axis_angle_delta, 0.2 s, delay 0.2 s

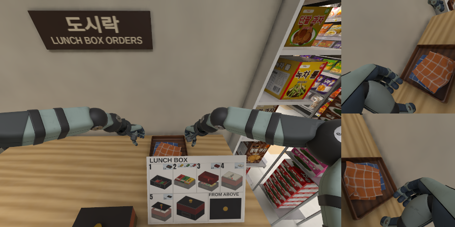R 581 -63 243, -2 -1 -100, 90 43 -2, 40, tips 13 13 104, 18 65 106, 4 66 105, -10 66 102. L 564 190 251, -2 -8 -100, -96 29 -1, 40, tips 12 -13 104, 18 -66 105, 3 -66 105, -11 -66 102. Base. Camera 144 6 698, 83 5 -56, 7 -100 0

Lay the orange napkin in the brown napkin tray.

right position: -2.5 -3.7 5.6; rotation: 0.43 -0.90 0.00 7.7; gripper: 4.0; thumb: 0.0 0.0 0.0; index: 0.0 0.0 0.0; middle: 0.0 0.0 0.0; ring: 0.0 0.0 0.0
left position: -3.4 1.7 4.7; rotation: 0.24 -0.93 0.27 7.0; gripper: 4.0; thumb: 0.0 0.0 0.0; index: 0.0 0.0 0.0; middle: 0.0 0.0 0.0; ring: 0.0 0.0 0.0
base: 0.0 0.0 0.0
